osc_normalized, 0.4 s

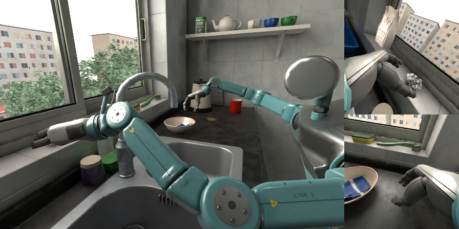R 729 -353 81, 8 54 -84, 99 -14 0, 45, tips 15 17 124, 21 77 126, 4 77 125. L 907 337 166, 86 -36 -36, -38 -92 2, 87, tips 15 4 125, 21 -98 125, 4 -98 126. Camera 439 638 349, 37 -89 -28, -93 -38 -2

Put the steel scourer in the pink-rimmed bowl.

[0.000, 0.001, 0.000, 0.000, 0.000, 0.000, 0.05, 0.000, 0.000, 0.000, 0.000, 0.000, 0.000, 0.000, 0.000, 0.000, 0.207, -0.101, -0.080, -0.010, -0.082, 0.008, -0.82, 0.000, 0.000, 0.000, 0.000, 0.000, 0.000, 0.000, 0.000, 0.000]
